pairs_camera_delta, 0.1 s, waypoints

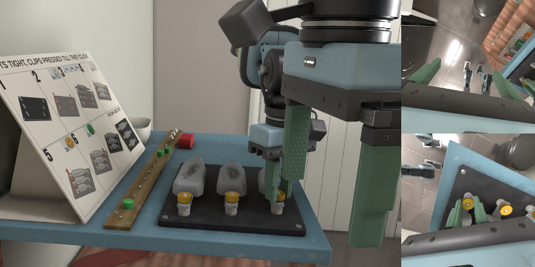R 135 101 622, -3 97 25, -86 10 -50, 22. L 102 49 299, -3 97 25, -16 -26 95, 110. Base. Camera 303, 3 -97 -25

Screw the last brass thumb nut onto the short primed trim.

R: position x=-1 y=-1 z=+1 rotation rx=-0.1 ry=+11.2 rz=+3.4 grip=-22 | L: position x=+0 y=+0 z=+0 | base forward=+0 left=+0 turn_left=+0.0
